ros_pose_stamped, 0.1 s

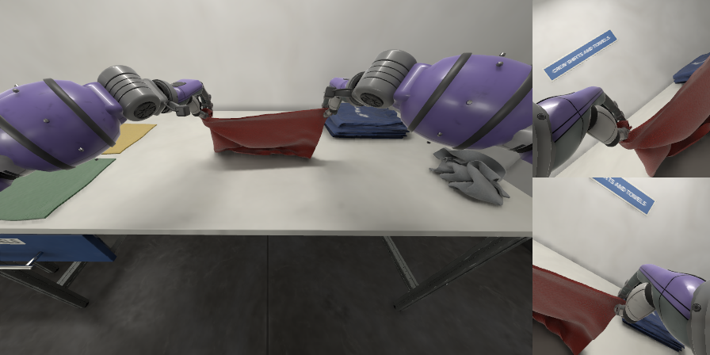R 735 -178 978, 47 8 -88, 88 -5 47, 0, tips 16 41 122, 20 57 125, 4 56 124, -12 52 122. L 734 175 978, 56 -15 -82, -79 22 -58, 4, tips 17 -39 123, 21 -59 125, 4 -57 124, -12 -54 122. Base. Head 0 40. Camera 210 0 1168, 77 0 -64, 0 -100 0
right_pose: {position: {x: 0.7346, y: -0.1781, z: 0.9784}, orientation: {x: 0.694, y: 0.676, z: 0.203, w: 0.143}}
right_gripper: {position: 0.0001}
right_thumb: {thumb_x: 0.0157, thumb_y: 0.0414, thumb_z: 0.1225}
right_index: {index_x: 0.0204, index_y: 0.0573, index_z: 0.1254}
right_middle: {middle_x: 0.0038, middle_y: 0.0556, middle_z: 0.1240}
right_ring: {ring_x: -0.0124, ring_y: 0.0519, ring_z: 0.1216}
left_pose: {position: {x: 0.7344, y: 0.1754, z: 0.9779}, orientation: {x: -0.579, y: 0.757, z: -0.238, w: 0.185}}
left_gripper: {position: 0.0043}
left_thumb: {thumb_x: 0.0171, thumb_y: -0.0387, thumb_z: 0.1230}
left_index: {index_x: 0.0207, index_y: -0.0589, index_z: 0.1248}
left_middle: {middle_x: 0.0039, middle_y: -0.0573, middle_z: 0.1242}
left_ring: {ring_x: -0.0123, ring_y: -0.0542, ring_z: 0.1221}
base: {forward: 0.0000, left: 0.0000, turn_left: 0.000}
head: {pan: -0.001, tilt: 0.697}

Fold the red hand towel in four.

right_pose: {position: {x: 0.7118, y: -0.1783, z: 0.9592}, orientation: {x: 0.693, y: 0.676, z: 0.202, w: 0.145}}
right_gripper: {position: 0.0000}
right_thumb: {thumb_x: 0.0170, thumb_y: 0.0520, thumb_z: 0.1184}
right_index: {index_x: 0.0200, index_y: 0.0466, index_z: 0.1215}
right_middle: {middle_x: 0.0041, middle_y: 0.0549, middle_z: 0.1229}
right_ring: {ring_x: -0.0124, ring_y: 0.0525, ring_z: 0.1216}
left_pose: {position: {x: 0.7116, y: 0.1756, z: 0.9588}, orientation: {x: -0.579, y: 0.758, z: -0.237, w: 0.184}}
left_gripper: {position: 0.0000}
left_thumb: {thumb_x: 0.0168, thumb_y: -0.0541, thumb_z: 0.1168}
left_index: {index_x: 0.0203, index_y: -0.0485, index_z: 0.1211}
left_middle: {middle_x: 0.0044, middle_y: -0.0543, middle_z: 0.1226}
left_ring: {ring_x: -0.0120, ring_y: -0.0550, ring_z: 0.1213}
base: {forward: 0.0001, left: 0.0000, turn_left: 0.000}
